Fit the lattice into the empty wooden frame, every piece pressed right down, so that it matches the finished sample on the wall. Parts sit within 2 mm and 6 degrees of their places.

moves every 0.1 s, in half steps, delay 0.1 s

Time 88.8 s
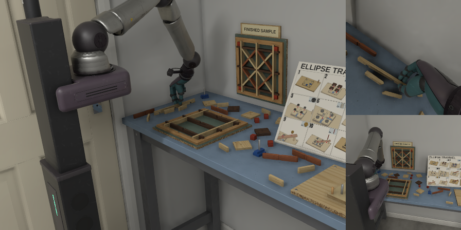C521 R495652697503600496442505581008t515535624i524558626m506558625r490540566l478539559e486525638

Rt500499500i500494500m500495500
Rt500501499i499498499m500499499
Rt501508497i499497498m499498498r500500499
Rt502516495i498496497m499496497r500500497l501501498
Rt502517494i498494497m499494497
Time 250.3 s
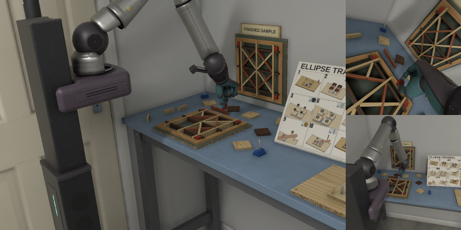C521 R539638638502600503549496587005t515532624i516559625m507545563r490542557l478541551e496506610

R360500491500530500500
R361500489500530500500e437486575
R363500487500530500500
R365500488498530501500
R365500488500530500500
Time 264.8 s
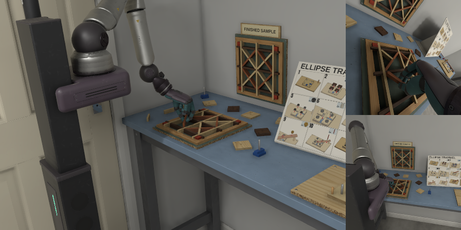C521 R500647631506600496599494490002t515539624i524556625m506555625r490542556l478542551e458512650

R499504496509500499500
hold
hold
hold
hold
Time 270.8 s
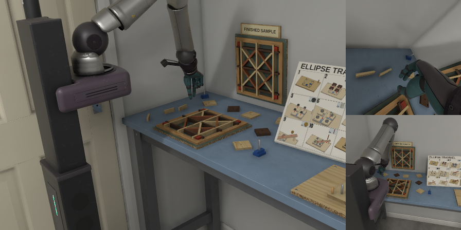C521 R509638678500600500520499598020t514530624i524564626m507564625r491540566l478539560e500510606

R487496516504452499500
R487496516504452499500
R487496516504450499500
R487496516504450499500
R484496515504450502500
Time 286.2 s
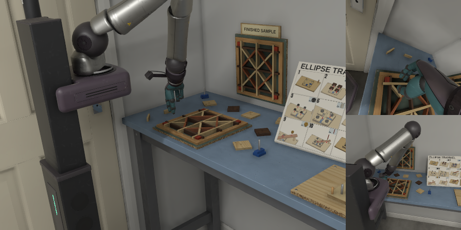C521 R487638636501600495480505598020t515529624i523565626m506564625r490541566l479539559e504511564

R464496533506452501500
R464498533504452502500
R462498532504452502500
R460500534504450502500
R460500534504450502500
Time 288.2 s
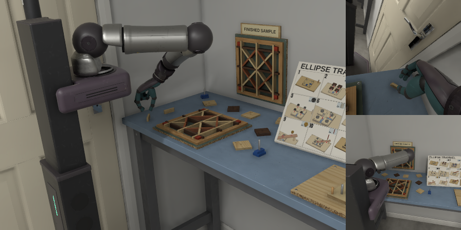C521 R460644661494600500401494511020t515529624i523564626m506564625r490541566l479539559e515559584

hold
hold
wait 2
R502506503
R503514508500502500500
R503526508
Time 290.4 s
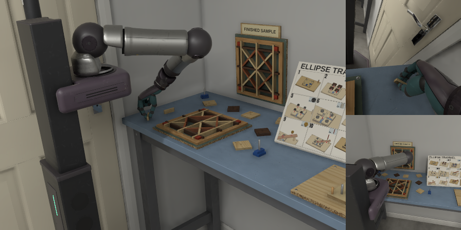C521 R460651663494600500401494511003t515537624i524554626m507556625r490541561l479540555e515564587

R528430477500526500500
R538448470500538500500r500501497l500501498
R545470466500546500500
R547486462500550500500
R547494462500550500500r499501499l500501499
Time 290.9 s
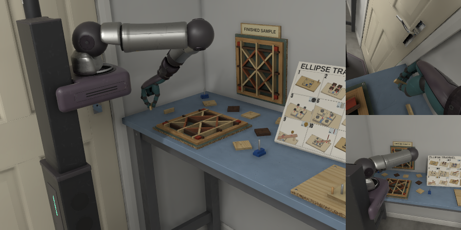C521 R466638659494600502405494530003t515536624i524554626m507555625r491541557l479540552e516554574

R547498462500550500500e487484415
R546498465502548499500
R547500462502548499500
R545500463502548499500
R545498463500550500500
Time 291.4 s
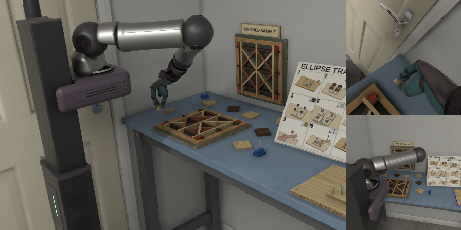C521 R476638651496600504422494562003t515536624i524554626m507555625r490542557l478541551e513550556

R546498465500550500500
R546498465500550500500
R548500464500548500500t503516495r500501499
R545500463500548500500
R545500463500548500500
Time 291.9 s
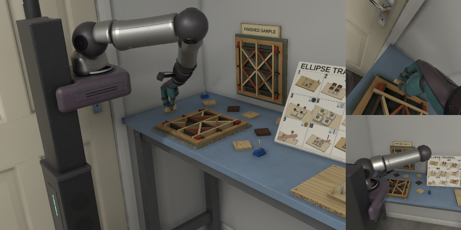C521 R486638644497600505448494585003t515536624i524554626m507555625r490542556l478541551e508542544

R545498463502550499500
R546498465502550499500
R546498465500550500500
R545500466500548500500
R545504466499548498500
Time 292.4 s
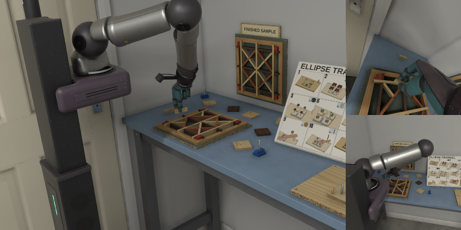C521 R496638636499600506481494598003t515537624i524554626m507555625r490543556l478541551e504531539

R538508468499544498500
R535512472499538498500
R527522480500530500500
R519530485500520500500
R509530492
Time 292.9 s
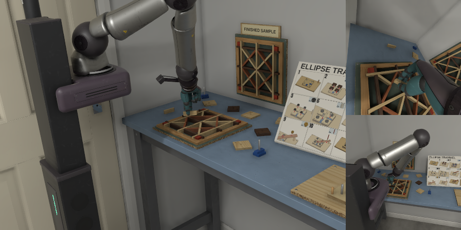C521 R505640630501600506511494599003t515537624i524554626m507555625r490543556l478541551e503519547

R502524496
R499514498
hold
R497502499
hold
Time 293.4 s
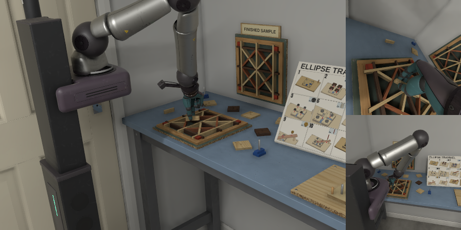C521 R506644629501600506516494599003t515537624i524554626m507555625r490543556l478541551e505521549

hold
R498502501503502508500
R499502503503506515500
R501504502503508522500
R501502502504508524500t504516494m499494497
hold
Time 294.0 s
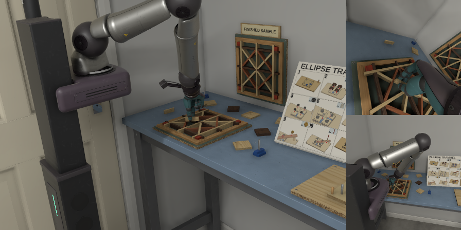C521 R506645630494600507519494598003t515537624i524554626m507555625r490543556l478541551e505526544

R500500500
R500504500
R500508500
R502508499
R503506498
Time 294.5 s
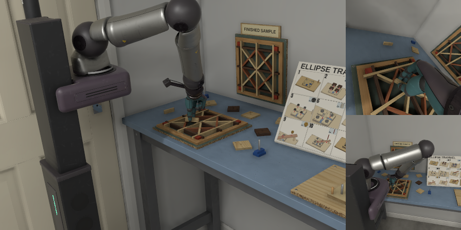C521 R506646630487599509521494598003t516537624i524554626m506555625r490543556l478541551e504533537

R500504500497500492500
R496504501496500483500
R489506502497500478500t503516494i497490496
R491504501497500478500e518428611
R493504500499500484500
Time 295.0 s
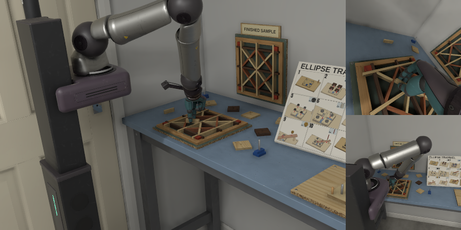C521 R506647630494600507521494598003t516537624i524554626m506556625r490543556l478541551e506527546

hold
hold
R497500499499500498500
hold
hold
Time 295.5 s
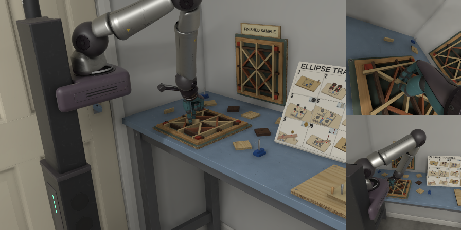C521 R506648630501600507521493598003t515537624i523554626m506556625r490543556l478541551e507521556

R497500499
hold
hold
Rt501508498i499495499m500497499
Rt500499500i500499500m500499500
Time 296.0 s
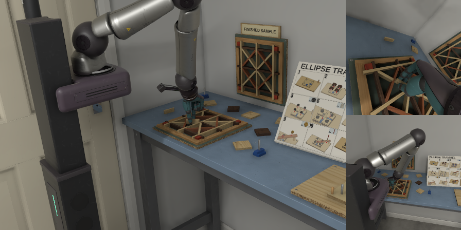C521 R506648630501600506520494598003t516537624i523554626m506555625r490543556l478541551e507521557

Rt500498500i500502500m500502500
Rt500496500i500504500m500504500
Rt500496500i500512501m500506500r500499502l500499502
Rt500496500i500507499r500497503l500499504
Rt500499500i500503499r500498506l500499503
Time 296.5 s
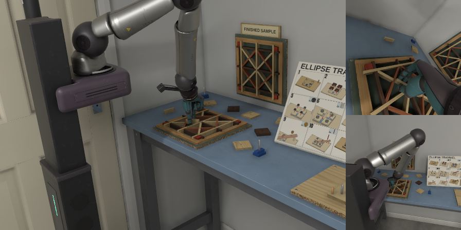C521 R506648630501600506520494598012t515532624i524559627m506560625r490543556l478541552e507521557

Rr500499504l501499505
Rt500501500l501499504
Rr500500502l501499504
Rr500500502l500500502
Rr500500502
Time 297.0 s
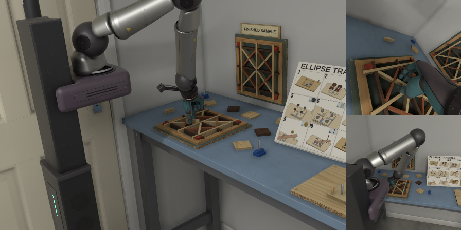C521 R506648630501600506520494598016t515531624i524562626m506562625r490540563l479539559e507521557

R500490500r500500502
R497476499r500500502
R494466494496498501500r500500502
R487468487482496502500
R482480483476494504500
R483496485478494503500
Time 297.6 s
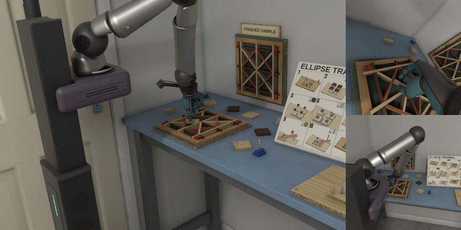C521 R505644629501600503520497598016t515532624i524562626m506562625r490540566l478539559e505516558

R488510489485494503500
R493518493
R497520495
R498522497
R498526497
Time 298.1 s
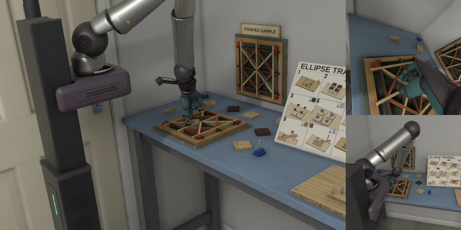C521 R503645627499600493516507598015t515532624i523561625m506562625r490540566l478539559e505511566

R498528497
R498524497
hold
Ri501503501
hold
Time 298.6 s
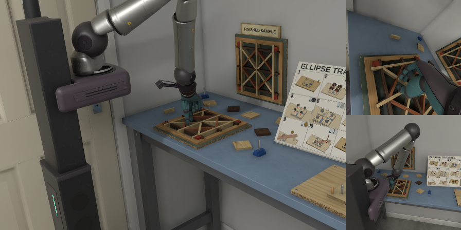C521 R503648627499600494516506598014t515532624i523559624m506561625r490540566l478539559e506514567

R497514492i501504502
Ri501505502m500502501
R497512492
R498498494i501506502m500503501
R496480498t500498500i501509502m500505501
R490460518498494501500i501509502m500505501
R481444544502484499500i500504500m500502500
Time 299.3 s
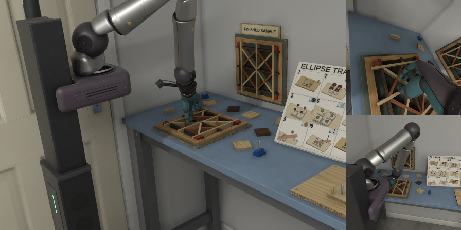C521 R503646627499600493516507598019t515531624i524566626m506564626r490540566l478539559e506513566

R469448573504472499500i499498499m500499500
R458462597506464498500i499496499
R452478613507458500500
R449488619510456501500
R448496621510454501500
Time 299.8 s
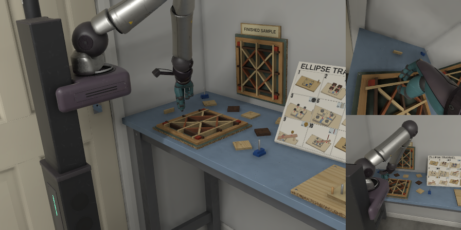C521 R497638645501600496494504600020t515530624i523565626m506564626r490540566l478539559e505511570

R449498619511454502500
R449502619509454503500
R450504617509456503500
R455510606509460503500
R462518592508466502500
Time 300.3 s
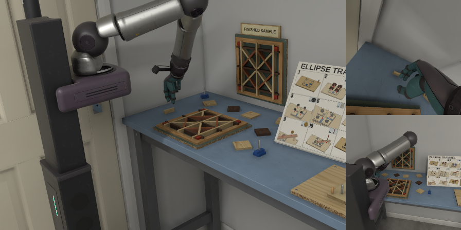C521 R486638670499600502462497592020t515530624i523565626m506564626r490540566l478539559e512528577

R472528564506476501500
R482534538503486501500
R489532517
R496526505
hold
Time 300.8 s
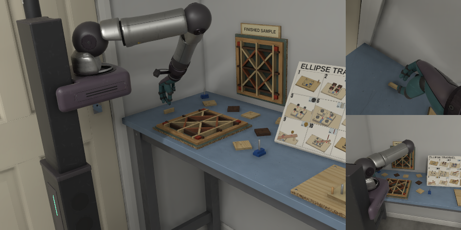C521 R482644681497600505449495586020t515530624i523565626m506564626r490540566l478539559e515544585

hold
R499502498
hold
hold
hold
R500506493501498502500
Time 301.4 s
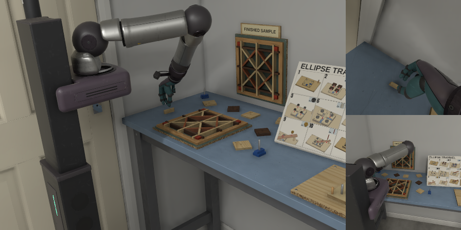C521 R482646681498600505450494586020t515530624i523565626m506564626r490540566l478539559e515545586

R500516488
R501526490
R500532493t500505500i500494500m500494500
R498530497
R499524498t500505500i500494500m500494500
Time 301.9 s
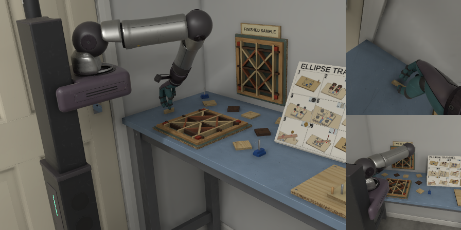C521 R482649680497600505449494586018t515530624i523563626m506563626r490540566l478539559e515549584

R499514498t500505500i500494500m500494500
Rt500504500i500494500m500494500
R499502498t500505500i500494500m500494500
Rt500504499i500497499m500497499
Rt501510496i499495497m500496496r500500498l501500499
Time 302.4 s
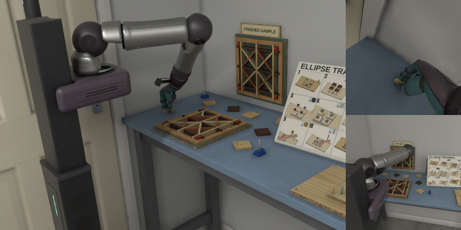C521 R482653680497600505449494586005t515535625i524555626m506555627r490540566l478539559e515552585

Rt502516493i498493496m499493495r500500497l501500497
Rt502517494
Ri498492497r500500497
Rr500500497l501500498
Rl501501498
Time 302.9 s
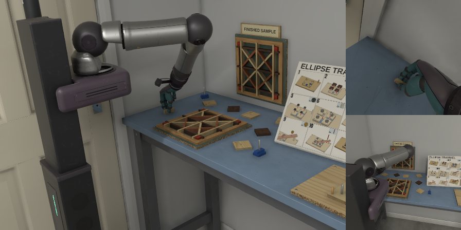C521 R482653680497600505449494586003t515537624i524555625m506555625r490540563l479539556e515552585

Rr500500497l500500498
Rl500500498
Rr500501497l500500498
hold
R499488498
R499472498r500501498l500501499
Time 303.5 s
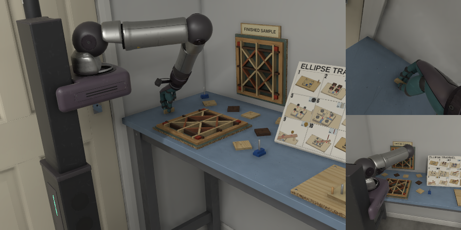C521 R482653680497600505449494586003t515537624i524555625m506555625r490541558l479540553e515552585

R501448494500502500500
R505428489500508500500
R512424482500520500500r499501499l500501499
R517438475500532500500
R521460470500542500500
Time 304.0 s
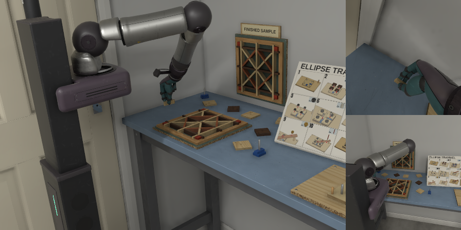C521 R483641679497600506454494589003t515537624i524555625m506555625r490542556l478541551e515542583

R522478469500546500500
R522490469500548500500
R525496469500548500500
R525498469500548500500
R527498468500548500500
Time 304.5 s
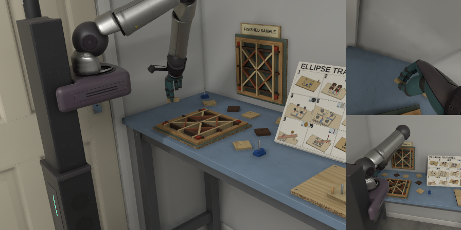C521 R488638672499600506486494599003t515537624i524555625m506555625r490542556l478542551e508519590

R527498468500548500500
R527498468499548498500
R527498468499548498500
R527498468501548497500
R524498467499548498500
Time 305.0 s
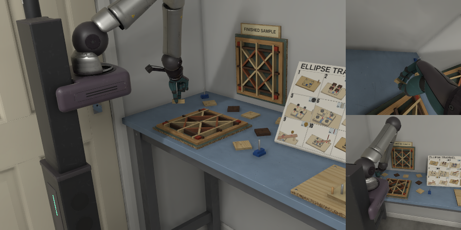C521 R494638666500600506520494598003t515537624i524555625m506555625r490542556l478542551e499507602

R524498467500548500500
R524498467500548500500
R524500467500548500500
R526500466499548498500
R524500467499548498500
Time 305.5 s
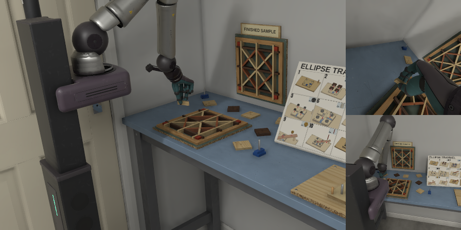C521 R499638660502600506553494585003t515537624i524555625m506555625r490542556l478542551e494503609

R525498469499548498500
R525498469499548498500
R524498467500548500500
R524498467500548500500
R524500467500548500500
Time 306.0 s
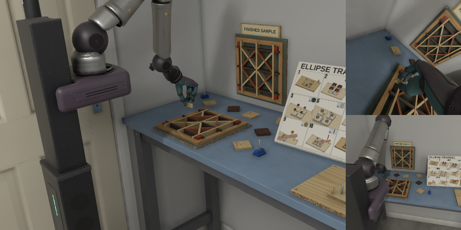C521 R504638653504600504578494562003t515537624i524555625m506555625r490542556l478542551e490502615

R524500467500548500500
R524500467499548498500
R525498469499548498500
R525498469500548500500
R525498469500548500500
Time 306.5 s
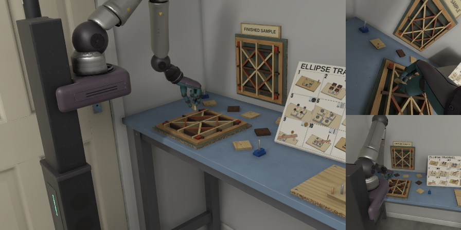C521 R510638647506600502595494531003t515537624i524555625m506555625r490542556l478542551e486502619

R526500466500548500500
R525502469500548500500
R523506470500544500500
R520510472498540501500
R518518476498532501500
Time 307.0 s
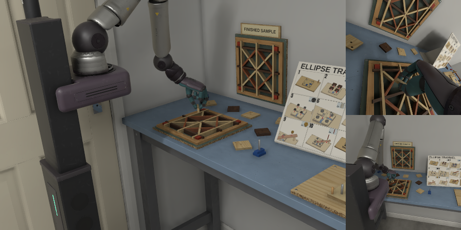C521 R515638641506600501600494498003t515537624i524555625m506555625r490542556l478542551e484502622

R512528482500524500500
R510530489500514500500
R504528492
R502518496
hold
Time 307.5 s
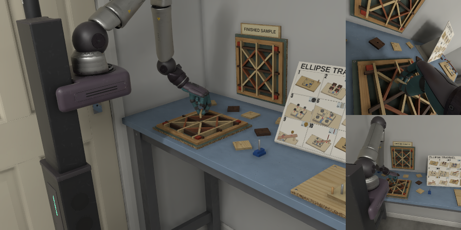C521 R518644638505600499599494484003t515537624i524555625m506555625r490542556l478542551e486507625

R499504498
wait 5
R499498496
hold
hold
hold
R502502496511498498500
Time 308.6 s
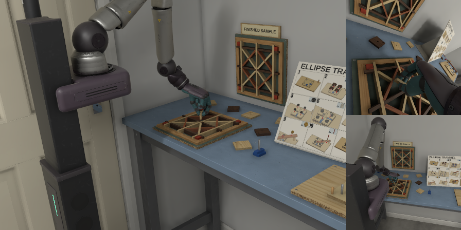C521 R517645638506600499599494484003t515537624i524555625m506555625r490542556l478542551e487508626

R501504494521496496500
R501508494
R499510496512498497500
R499508496
R497506492
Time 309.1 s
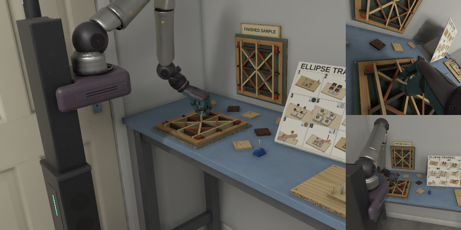C521 R518646638507599508599494486003t515537624i524555625m506555625r490542556l478542551e490510623

R498504494492500503500t501516494i498491496m500494497r500501500
R501504497483500504500
R501504502478500503500
R501506504478500503500
R499506503485500503500
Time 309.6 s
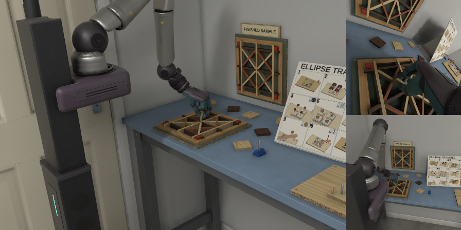C521 R518647638506600502599494486003t515537624i524555625m506555625r490543556l478542551e489510626

hold
hold
hold
hold
R501500497
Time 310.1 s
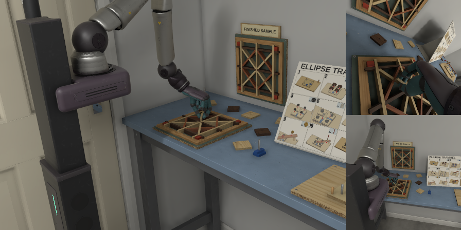C521 R518648638505600495599494486003t515537624i524555625m506555625r490543556l478542551e486511628

Rt501512496i498494498m500495498
R501498497t500504499i499498500m500498500
Rt500499500i500501500m500501500
Rt500497500i501503500m500503500
Rt500496499i501505499m500505499
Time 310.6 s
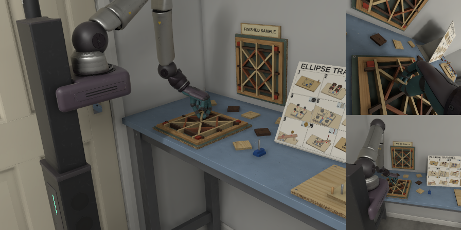C521 R518648638505600495599494486006t515535624i523556625m507556626r490543556l478542551e486511628

Rt500497500
Rm500504500r500500501l500500501
Rr500497503l500498504
Ri499501501r500498506l500499503
Rr500499504l501498505
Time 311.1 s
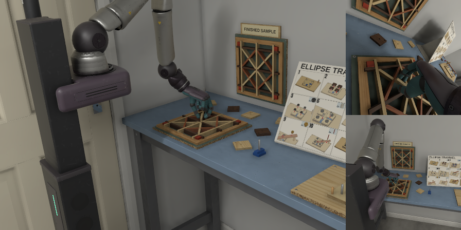C521 R518648638505600495599494486015t515532624i524561625m507562625r490541558l478541553e486511628

Rr500500503l501500503
Rr500500502l500500503
R501496497r500500502l500500502
R501484497r500500502
R499470498501502502500r500500502
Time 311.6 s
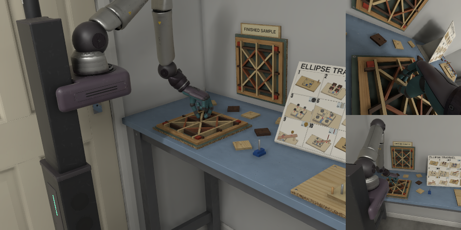C521 R518647638505600495599494487015t515532624i523562626m507562625r490541563l478540558e486511628

R491464504504504509500r500500502l501500501
R482470509509506518500
R482486512510504522500
R487502509509504518500l500499501
R492512505505502511500
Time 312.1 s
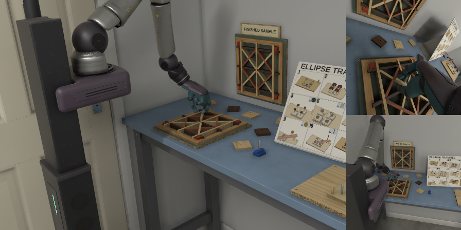C521 R515642640496600499599504484015t515532624i523561626m507562625r490541565l479540559e485504624

R496518501
R497518499
R499518498
R499520498i501503501
R498524497
